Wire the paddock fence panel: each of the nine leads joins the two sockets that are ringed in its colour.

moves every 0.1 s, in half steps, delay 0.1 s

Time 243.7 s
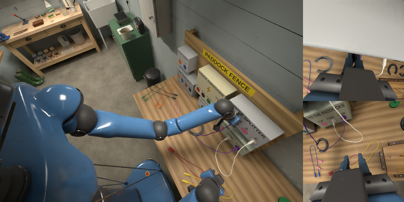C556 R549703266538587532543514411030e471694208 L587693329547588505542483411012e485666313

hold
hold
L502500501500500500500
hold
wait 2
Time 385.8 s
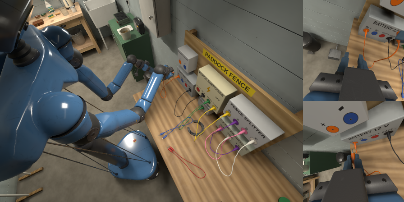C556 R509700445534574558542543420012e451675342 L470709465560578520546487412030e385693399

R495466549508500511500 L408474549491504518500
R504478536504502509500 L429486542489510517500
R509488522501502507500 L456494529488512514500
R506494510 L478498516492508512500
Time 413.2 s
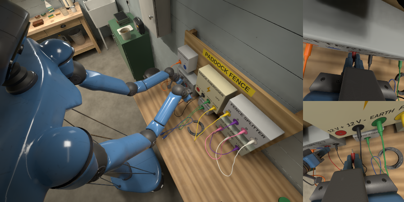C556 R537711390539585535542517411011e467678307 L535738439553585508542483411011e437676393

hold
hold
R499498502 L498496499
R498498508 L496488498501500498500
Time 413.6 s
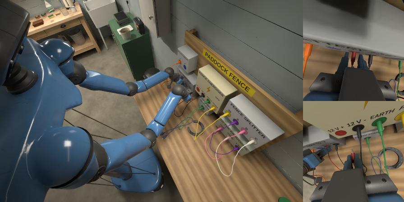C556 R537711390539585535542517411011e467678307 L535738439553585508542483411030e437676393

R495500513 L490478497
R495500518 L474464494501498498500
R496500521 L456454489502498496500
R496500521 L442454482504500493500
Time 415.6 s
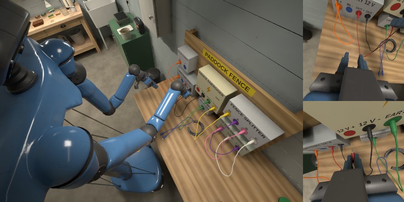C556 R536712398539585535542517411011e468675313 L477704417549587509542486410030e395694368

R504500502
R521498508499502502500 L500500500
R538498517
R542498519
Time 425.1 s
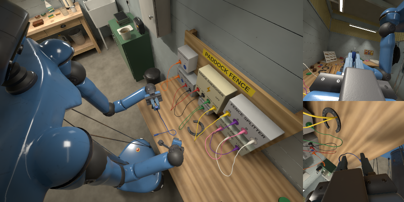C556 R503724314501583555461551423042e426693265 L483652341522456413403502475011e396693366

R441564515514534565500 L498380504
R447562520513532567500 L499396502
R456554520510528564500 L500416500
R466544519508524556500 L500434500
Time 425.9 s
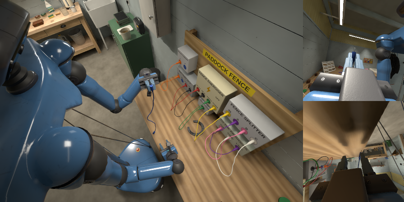C556 R484746321466559573410502457042e428693265 L483615342523450416403500474011e409692371

R498500499500500500500 L500498500
hold
hold
hold
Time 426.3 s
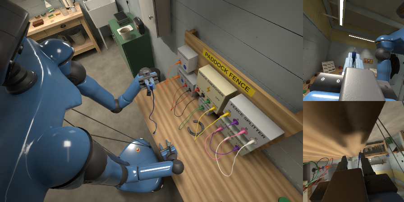C556 R484747321465558574409500458042e428693265 L483614342523450416403500474011e409692371

hold
hold
hold
hold
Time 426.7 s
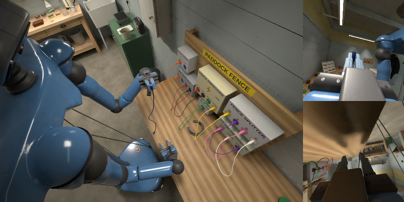C556 R484747321466558574409500458042e428693265 L483614342523450416404500474011e409692371

R495500504500506504500
R490502511502512510500
R481504520502518514500
R472504528500520518500
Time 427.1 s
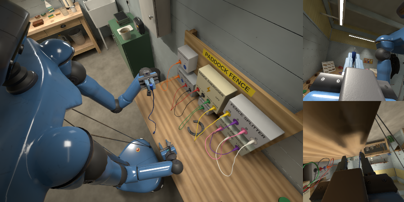C556 R483747322467556576408497462042e426693265 L483614342523450416404500474011e409692371

R466506536500516518500
R462506539500510518500
R463506542500506518500
R465504543500504518500
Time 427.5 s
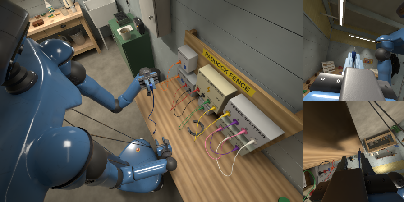C556 R475748331468552579405482473042e421692262 L483614342523450416404500474011e409692371

R468504542500504518500
R471504539500506518500
R480502530499506515500
R487502520499504511460
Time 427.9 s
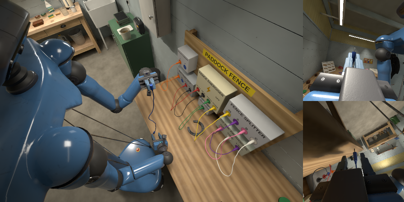C556 R468750340464548580408469477042e422692260 L483614342523450416404500474011e409692371

R495500511500502504460
R499500502500500500460
R501498498500500500466
R500498500
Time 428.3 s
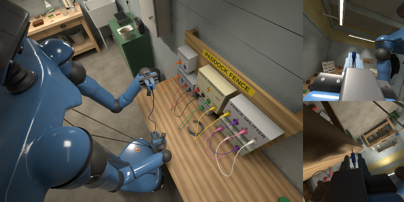C556 R467750342464547581408466478019e423692260 L483614342523450416404500474011e409692371

hold
R500498500501500498500 L500502500
R503490499503500495500 L506512496504498506500
R506478496505498487500 L513524493507498513500
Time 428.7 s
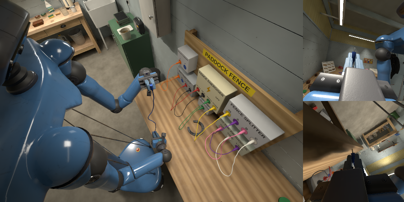C556 R467749342464547581408467478012e423692259 L483615342523451416404500474011e409692371

R510460494506494474500 L521540490512496520500
R513446493510488463500 L530558489519494528500
R519432494513480448500 L536576491525490535500
R526424493513474435500 L540590496526488542500
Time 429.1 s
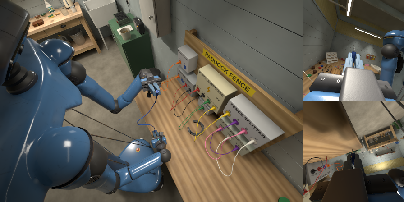C556 R470740340470549582405490470012e419691258 L489625340534465413406486469011e408692370

R534424495512472428500 L541604503526484549500
R538428497510468427500 L541614512526480554500
R543432499507466425500 L536618523526476556500
R547436499504466426500 L529618531525474557500
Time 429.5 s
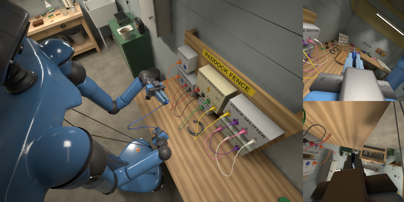C556 R478723339480556580424543451012e417691257 L497649341552498415421460453011e404693369

R551440501501464427500 L520616539523472557500
R555444506500462426500 L512614547519470555500
R558450509497462427500 L504608554518466552500
R558454509493460429500 L498602557518466552500
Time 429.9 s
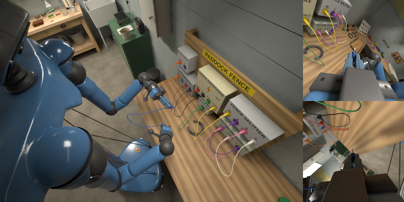C556 R489710340493563577474573437012e423692260 L501674350562535430455442432011e400693368

R562460511491458430500 L491592558517466547500
R560470515488458436500 L487580556515466541500
R551478515487462446500 L484564550511470535500
R543484513487468455500 L483550543511474528500
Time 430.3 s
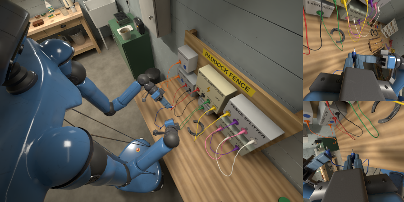C556 R502703343503570571532567433012e434694266 L499693363560563451495442419011e397693367

R530488511489476468500 L485536533508480520500
R519492507495484479500 L489522521504486513500
R508498502498492490500 L493510510504494506500
L496502503
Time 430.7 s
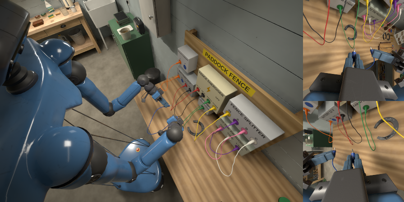C556 R508701345507573568556554436012e442694270 L496701369557573462514446417011e396694366

hold
L500498500500500500500
hold
hold
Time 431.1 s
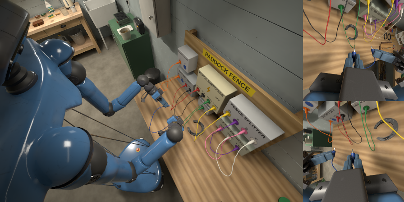C556 R508701345507573568556553437012e442694270 L496701369557573463514447416011e396694366

hold
R500498500 L501500498
hold
L500500500
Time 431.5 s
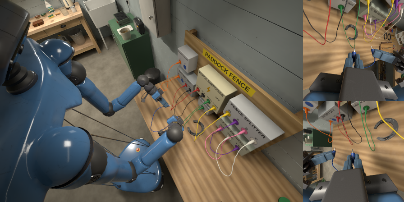C556 R508701345507573568556553436012e442694270 L496701369557573463514447416011e396694366

hold
hold
hold
hold
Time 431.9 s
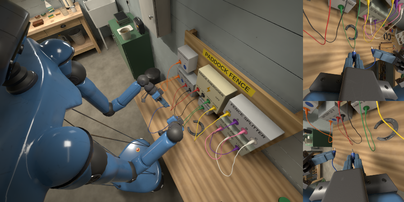C556 R508701345507573568556553436012e442694270 L496701369557573463514447416011e396694366

hold
hold
hold
hold
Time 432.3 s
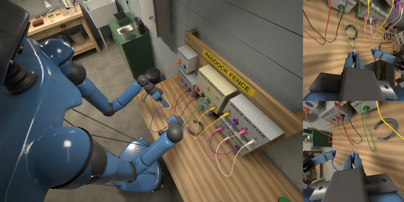C556 R508701345507573568556553436012e442694270 L496701369557573463514447416011e396694366

hold
hold
hold
hold
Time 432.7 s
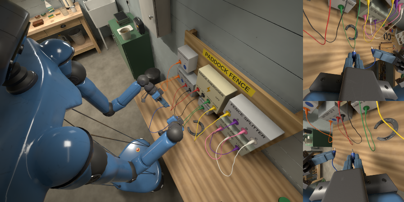C556 R508701345507573568556553436012e442694270 L496701369557573463514447416011e396694366

hold
hold
hold
hold
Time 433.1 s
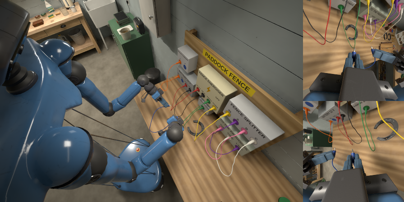C556 R508701345507573568556553436012e442694270 L496701369557573463514447416011e396694366

hold
hold
B500506500
B500517500
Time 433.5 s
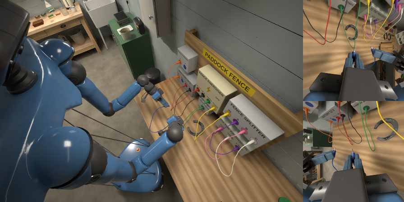C556 R508701345507573568556554437012e441694270 L496701370557573463514447416011e396694367

B500530499
B500541499
B501546500
B501546500
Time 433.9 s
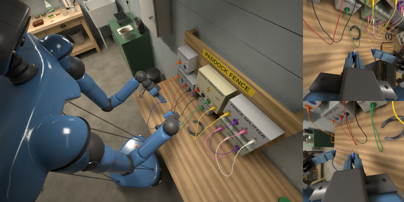C556 R503701356507573568556554437012e437694280 L491701381557574463514447416011e391694377

B500539500
B500529499
B500514499
hold
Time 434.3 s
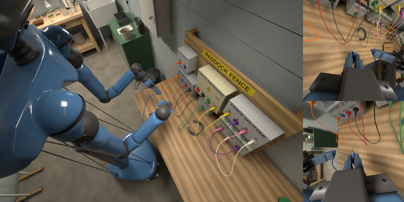C556 R495701373508574567556553436012e429694296 L483701398557573462513446417011e384694393

hold
hold
hold
hold
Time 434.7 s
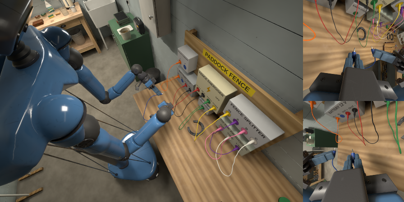C556 R496701370507573568555554437012e429694296 L484701395556574463513447416011e384694393

hold
hold
hold
hold
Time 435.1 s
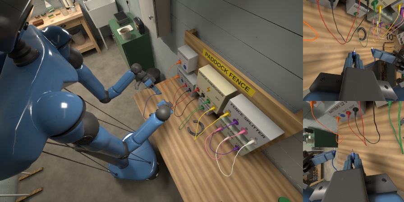C556 R496701372507573568556553436012e429694297 L484701397557573462513447416011e384694393

hold
hold
hold
R506500505497502496500 L499506506508498502500
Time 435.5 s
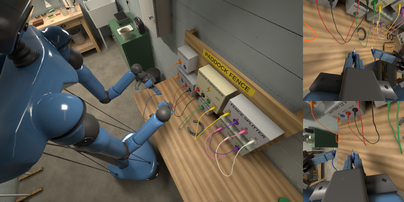C556 R496701371507573568556554436012e429694297 L484701396557573463513447416011e384694393

R514502507496506494500 L502516510519494507500
R527506509493510492500 L503526515532490512500
R537508512492512489500 L503534524546486515500
R547506517490514488500 L502540532556484517500
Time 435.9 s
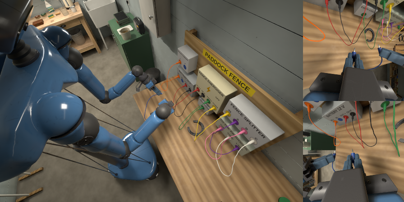C556 R501702374516575564554547430012e431693298 L484706400552584485523469408011e384693393

R555506524490514488500 L502540537560482519500
R564508528489514486500 L504538540562482518500
R570510531488514485500 L510534541561482517500
R572510530488514487500 L527528543549486514500
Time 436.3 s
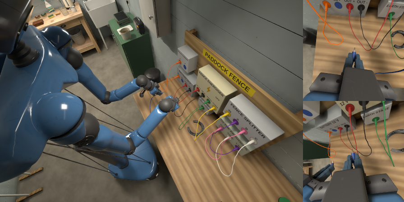C556 R515704380530578555551535421012e439692305 L486715408539587531536516408011e389693391

R572512530488514489500 L544524545536490509500
R569512528487514491500 L564522551522494505500
R561510526488512492500 L577524555
R549508523490508493500 L577526560
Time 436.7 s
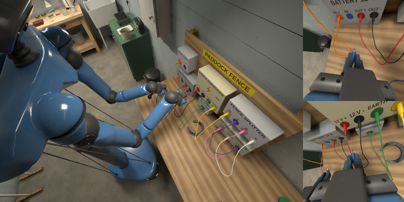C556 R528706385540580545545526415012e446689311 L496720417533581548540534415011e398692391

R539506520490506493500 L568528561
R529504515494506495500 L551534562
R519502507496504495500 L538538562
R510500503 L526538558
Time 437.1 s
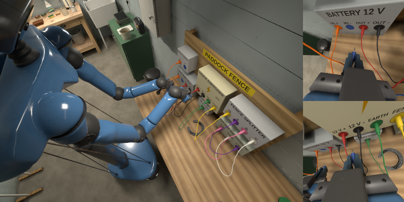C556 R537708389545581538542519411012e452686317 L510727431532581548539535415011e411688394

L520538553
L514536548
L507530539
L504520527
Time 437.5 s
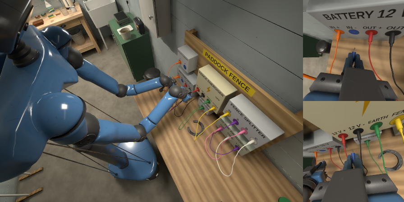C556 R537708389546580538542518411012e453686318 L514735442533582548539534415011e416685398

L501512516
hold
L499502502
hold
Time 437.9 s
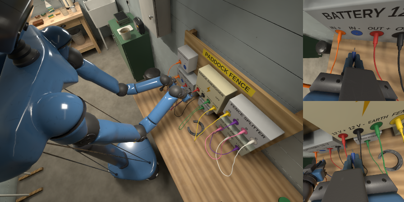C556 R537708389546580538542518411012e453686318 L515738445533581548540534415011e417685400

hold
hold
L516498508
L534498517503498499500
L539498520
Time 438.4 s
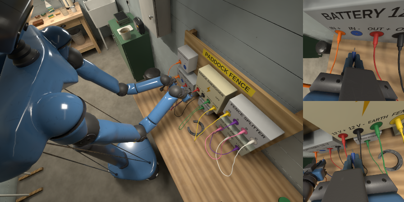C556 R537708389546580538542518411012e453686318 L516738446533581548540534415011e419684400

L537500516500500500500
L531498514
L524498510
L516498508
